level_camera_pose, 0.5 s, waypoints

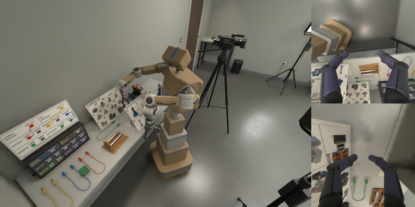R -336 1083 1284, 0 100 0, 88 0 -47, 27, tips 0 -22 146, 0 21 146. L -39 837 671, 0 100 0, -61 0 -79, 73, tips 0 45 146, 0 -45 147. Base. Camera 2033, 0 63 78, 100 0 0
R416771571500600500588500453027t500500500i500500500 L490709418500600500439500421073t500500500i500500500 B500500500

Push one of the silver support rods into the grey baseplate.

R416770573500600500588500453028i500501501 L491708419500600500439500421074 B522519513
